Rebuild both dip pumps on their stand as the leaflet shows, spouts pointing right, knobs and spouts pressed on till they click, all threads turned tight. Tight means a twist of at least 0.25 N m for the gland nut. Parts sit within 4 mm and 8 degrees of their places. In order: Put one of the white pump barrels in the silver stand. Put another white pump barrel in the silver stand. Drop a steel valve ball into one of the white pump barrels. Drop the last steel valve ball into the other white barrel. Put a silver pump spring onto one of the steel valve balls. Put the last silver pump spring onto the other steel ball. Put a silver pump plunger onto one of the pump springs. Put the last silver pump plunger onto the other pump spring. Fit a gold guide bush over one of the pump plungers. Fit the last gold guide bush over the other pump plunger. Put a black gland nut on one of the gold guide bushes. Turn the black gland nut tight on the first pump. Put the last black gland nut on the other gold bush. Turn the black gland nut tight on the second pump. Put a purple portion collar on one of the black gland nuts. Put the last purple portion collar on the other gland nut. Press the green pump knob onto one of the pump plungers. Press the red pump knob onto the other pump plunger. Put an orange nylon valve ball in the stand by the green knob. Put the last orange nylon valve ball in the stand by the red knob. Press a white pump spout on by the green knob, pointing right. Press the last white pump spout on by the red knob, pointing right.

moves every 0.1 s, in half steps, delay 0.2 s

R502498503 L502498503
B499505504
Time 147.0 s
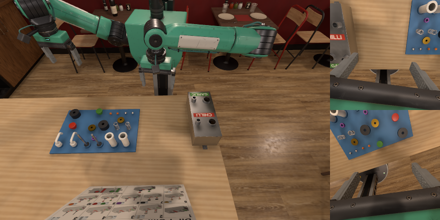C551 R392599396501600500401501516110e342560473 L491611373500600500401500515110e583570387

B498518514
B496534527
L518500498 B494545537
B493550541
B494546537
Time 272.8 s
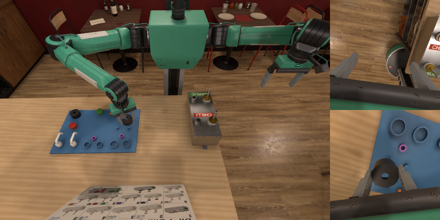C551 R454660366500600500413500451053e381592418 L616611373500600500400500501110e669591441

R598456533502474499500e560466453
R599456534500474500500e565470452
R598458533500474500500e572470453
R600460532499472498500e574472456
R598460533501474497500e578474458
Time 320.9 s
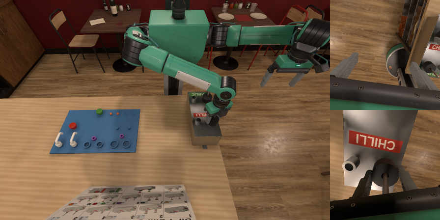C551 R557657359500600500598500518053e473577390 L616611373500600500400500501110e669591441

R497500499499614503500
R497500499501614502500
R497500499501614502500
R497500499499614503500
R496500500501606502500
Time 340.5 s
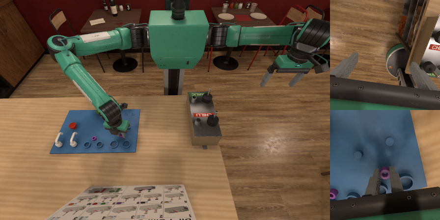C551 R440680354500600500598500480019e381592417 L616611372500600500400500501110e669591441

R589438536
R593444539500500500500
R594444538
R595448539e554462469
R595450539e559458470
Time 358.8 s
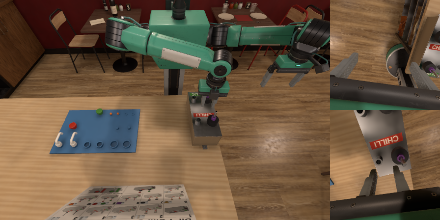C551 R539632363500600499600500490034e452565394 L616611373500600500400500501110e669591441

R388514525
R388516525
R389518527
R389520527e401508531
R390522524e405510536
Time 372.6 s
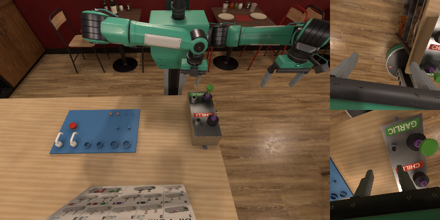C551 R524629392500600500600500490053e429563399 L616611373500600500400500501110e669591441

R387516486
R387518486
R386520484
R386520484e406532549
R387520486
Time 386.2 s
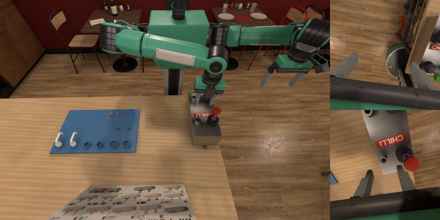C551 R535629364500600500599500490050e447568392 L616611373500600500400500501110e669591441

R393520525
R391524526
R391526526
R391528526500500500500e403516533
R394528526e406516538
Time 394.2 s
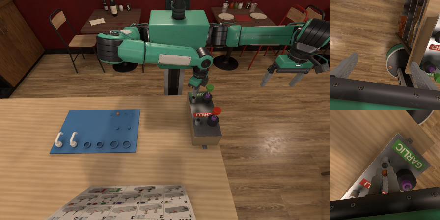C551 R539649396500600500562500578011e448576389 L617611373500600500400500501110e669591441

R495498503
hold
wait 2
R498510504
R498522504
R498528504
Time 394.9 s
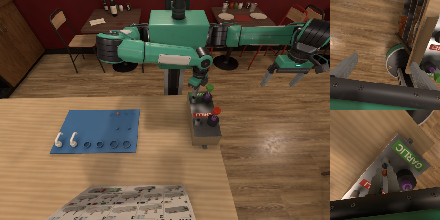C551 R538650396500600499562500578011e448576389 L617611373500600500400500501110e669591441

R498526501
R497516502
hold
hold
hold
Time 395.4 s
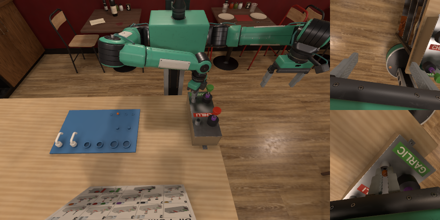C551 R538655396500600500562500578011e449579388 L616611373500600500400500501110e669591441

R499498503500500500515
hold
hold
hold
R497490502
R494474501
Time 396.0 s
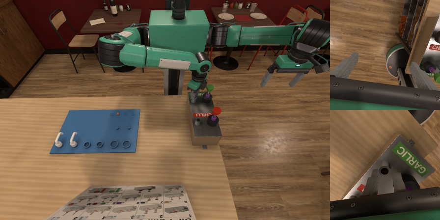C551 R538655396500600500562500578026e449579388 L617611373500600500400500501110e669591441

R469464500
R432468498e433484514
R401480496e401490519
R386494496e390500524
R382504496500500500504
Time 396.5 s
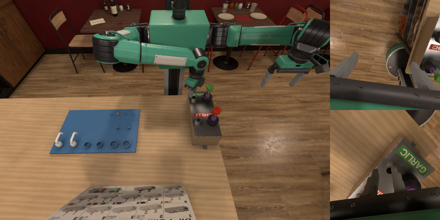C551 R530649396500600499562501578026e436575391 L617611373499600500400499501110e669591441

R385510497
R385514497501500502500
R385516497
R384518495e391526556
R384520495e394528564
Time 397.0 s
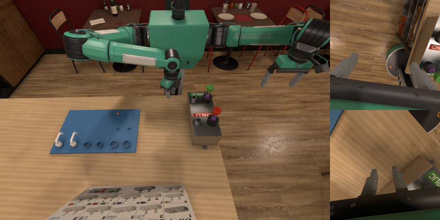C551 R500651395500600500562500578030e406580401 L617611373499600500400499501110e669591441

R385522497e400532570
R386524496e406534576
R386526496e412536581
R386526496e418538587
R386530496
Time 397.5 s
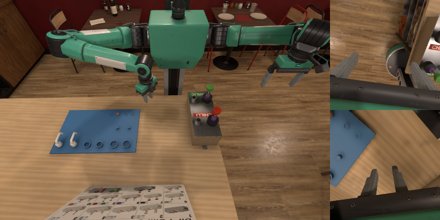C551 R470657393500600500562500578030e379588420 L616611373500600500400500501110e669591441

R389532496500500500500
R394534496
R399536497
R412538496
R430536497
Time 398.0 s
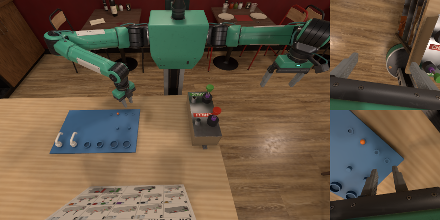C551 R441666392501600500562500578030e363600444 L616611373500600500400500501110e669591441

R452532499e489512531
R472526501
R488516500
R496508500
hold
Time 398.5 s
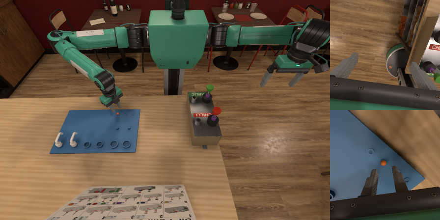C551 R427674392500600500562500578030e359604453 L616611373500600500400500501110e669591441

hold
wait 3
R503498501
hold
hold
hold
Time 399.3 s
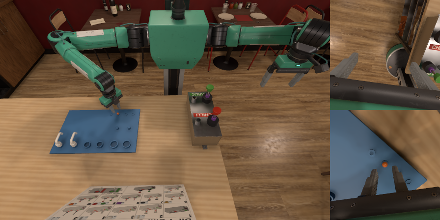C551 R427675391500600500562500578030e359604452 L616611373500600500400500501110e669591441

R499516503
R499532503
R499542503
R500540500
R500526500
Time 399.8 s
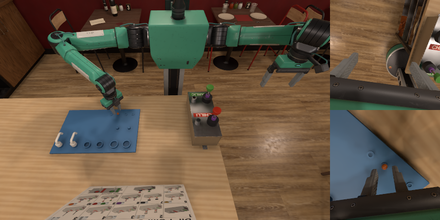C551 R427681391500600500562500578030e360606452 L616611373500600500400500501110e669591441

R501512502
hold
hold
R499498503500500500470
hold
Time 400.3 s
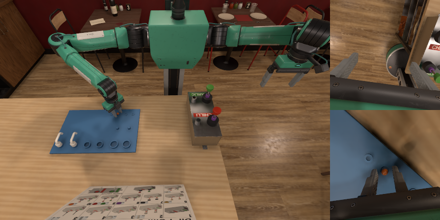C551 R427685391500600500562500578030e360607451 L616611373500600500400500501110e669591441

hold
hold
R500496500
R501482502
R506464501
R529448494
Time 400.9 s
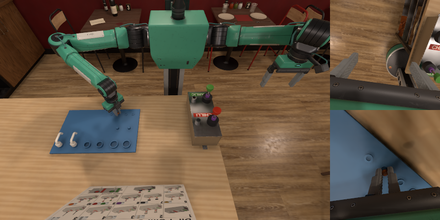C551 R427684391500600500562500578011e360606451 L616611373500600500400500501110e669591441

R559440484e523466443
R583442479e538456417
R596448476
R600454475
R600458475
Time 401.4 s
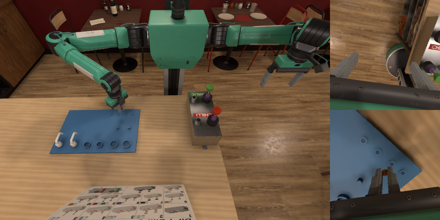C551 R440671387500600500562500578011e367598436 L616611373500600500400500501110e669591441

R602460474e571460410
R603462473
R603464473
R603466473
R602468474
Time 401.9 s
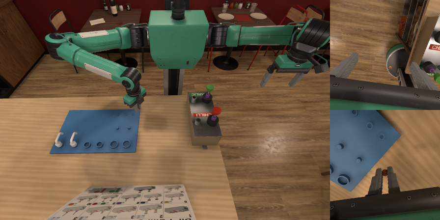C551 R467660380500600500562500578011e385589413 L616611373500600500400500501110e669591441

R602468474e593474437
R602470471e594474443
R605470472e597480448
R603474473e601488453
R603476473e599492459
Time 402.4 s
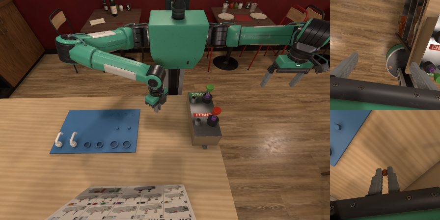C551 R494653372500600500562500578011e410583398 L616611373500600500400500501110e669591442

R603478473e603492464
R603480473
R599484473
R591490476
R577498480
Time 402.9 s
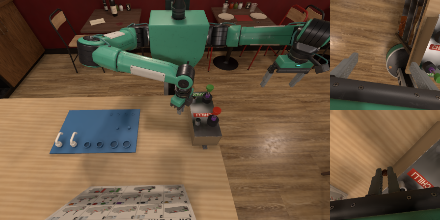C551 R522647364500600501562500578011e436581389 L617611373500600500400500501110e669591441

R560504483
R537510491
R520514497
R507510500
hold
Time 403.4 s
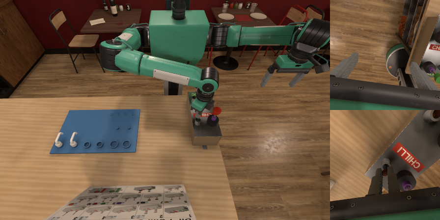C551 R538648359500600500562500578011e451583386 L617611372500600500400500501110e669591441

hold
hold
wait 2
R494498501
hold
hold
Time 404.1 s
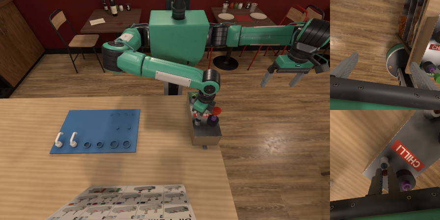C551 R539649359500600500562500578011e451583386 L617611373500600500400500501110e669591441

hold
R499508503
R498520501
R497528502
R497526502
R497516502
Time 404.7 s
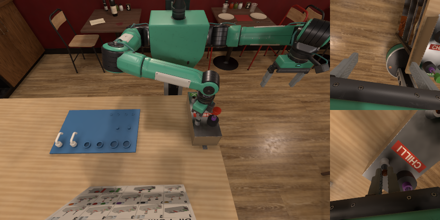C551 R539652359500600500562500578011e451585386 L617611373500600500400500501110e669591441

hold
hold
hold
R498498501500500500515
hold
hold
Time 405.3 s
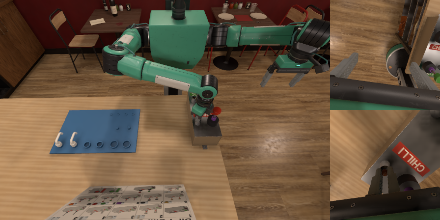C551 R539655359500600500562500578011e451586385 L617611373500600500400500501110e669591441

hold
R498488504
R495472503
R471462499500504500500
R435466494500512500500
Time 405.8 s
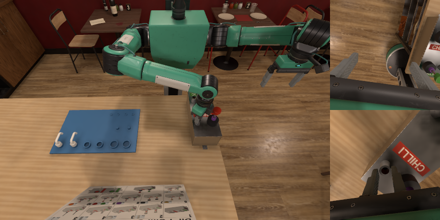C551 R539654359500600500562500578026e451585386 L617611372500600500400500501110e669591441

R402474491500516500500e417484514
R388484490500518500500e408486520
R385490490500518500500e406492523
R387496488500518500500e407500525
R387496488500518500516e409504528
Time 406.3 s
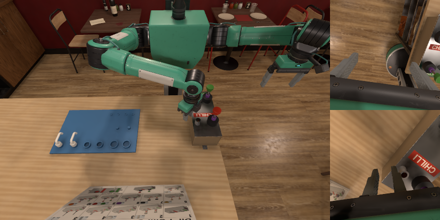C551 R518647356500600500571500570026e430581390 L616611373500600500400500501110e669591441

R385500490500518500500e414506533
R384502488500516500500
R384502488501516502500
R385504490501518502500
R387504488500518500500
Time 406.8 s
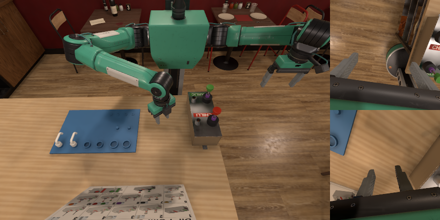C551 R489647353501600500581500558042e406583400 L616611373500600500400500501110e669591442

R387506488500518500500e433512544
R385508490500518500500e439512545
R385508490500518500500e443514545
R387508488500518500500
R387508488499518503500
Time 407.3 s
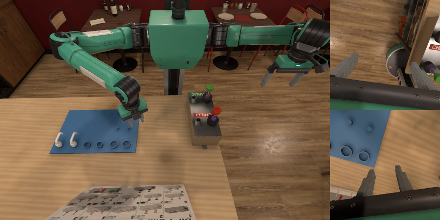C551 R459650350501600500590499544042e388586412 L616611373500600500400500501110e669591442

R387510488499518503500
R386510487500518500500
R387512488500518500500e465518538
R387514488500518500500e472514534
R387516488498518501500e476514529
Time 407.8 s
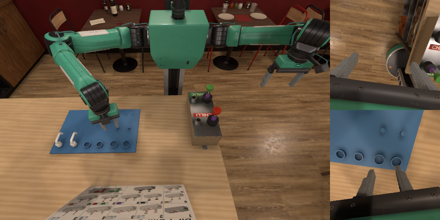C551 R429652347501600500596499529042e376591424 L616611373500600500400500501110e669591442

R388516487498518501500e480514524
R389518489498516501500
R392520490500516500500
R398522491500516500500
R412524491500516500500
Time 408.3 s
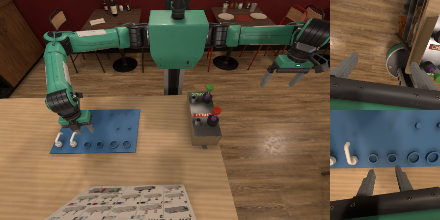C551 R400657343500600500599500514042e370596432 L616611373500600500400500501110e669591442

R429524492498512501500
R449524494499508503500
R468520499499506503500
R486514500
R496506500500502500500
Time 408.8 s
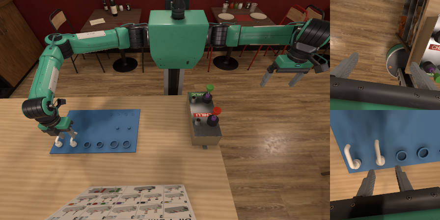C551 R381664341500600500600500503042e368599433 L616611373500600500400500501110e669591442

hold
hold
hold
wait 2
R504498502
hold
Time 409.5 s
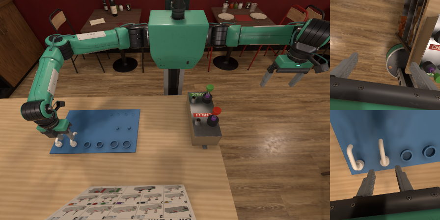C551 R380666341500600500600500501042e368600433 L616611373500600500400500501110e669591441

hold
hold
R499514503
R498532504
R498546504
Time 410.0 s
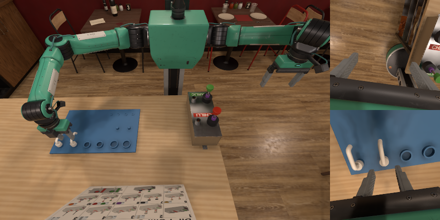C551 R380667341500600500600500501042e368600433 L616611373500600500400500501110e669591441

R499552503e505510490
R501550502
R501544502
R501528502
R501512502
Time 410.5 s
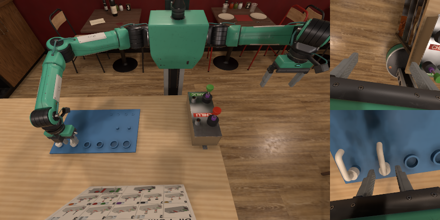C551 R380680341500600501600500501042e369603431 L616611373500600500400500501110e669591441

hold
hold
R501498502498500501460
R501498502500500500460
R499498503500500500466
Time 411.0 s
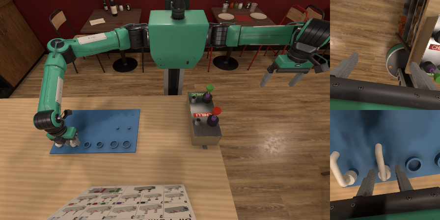C551 R380681341500600500600500501034e369604431 L616611373500600500400500501110e669591441

hold
R501494502
R501480502
R505460504
R524442511500492500500
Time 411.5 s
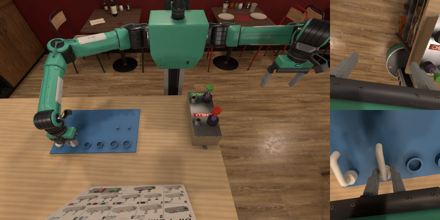C551 R380680341500600500600500502024e369604431 L616611372500600500400500501110e669591442

R548430520500484500500
R573438530500476500500
R591452535500472500500
R602462538502470499500e505478497
R607466539502470499500
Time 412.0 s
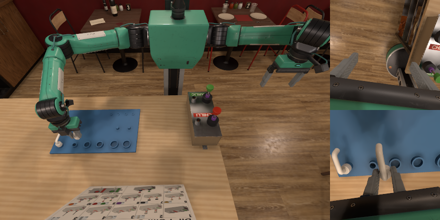C551 R394666346499600499599501517024e367599435 L616611373500600500400500501110e669591442

R607468539502470499500
R607470539500470500500
R605472540500470500500
R606476542502470499500e523480469
R608476541502470499500e525476468
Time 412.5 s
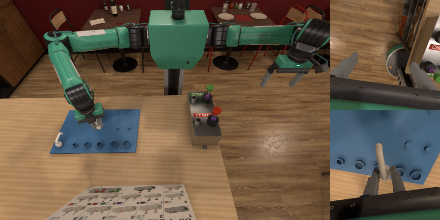C551 R421658356499600499590501543024e369595432 L616611373500600500400500501110e669591441

R608476541502470499500e530476462
R607476539500470500500e535480457
R605478540500470500500e540478454
R605480540501470497500e544476454
R605480540501470497500
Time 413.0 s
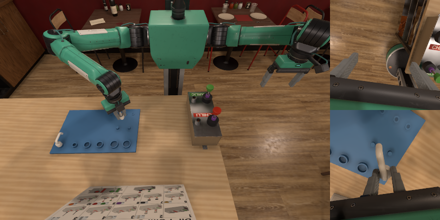C551 R450652365499600500575501566024e377588423 L616611373500600500400500501110e669591441

R607480539500470500500
R608480541500470500500
R608482541502470499500
R606482542502470499500e576474448
R605484540500470500500
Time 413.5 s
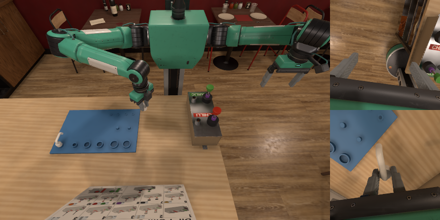C551 R478647375500600500555500584024e393582409 L616611373500600500400500501110e669591441

R605484540499470498500
R608486541501470497500
R607486539501470497500
R605490540500470500500e603484461
R604492541500470500500e603484469
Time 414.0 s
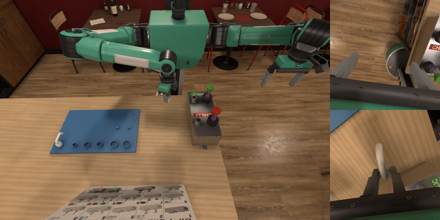C551 R507643385500600500530500595024e416577397 L616611373500600500400500501110e669591441

R601494541499472498500
R594498538499474498500
R578502531499476498500
R563506525502480499500
R541512517502486499500
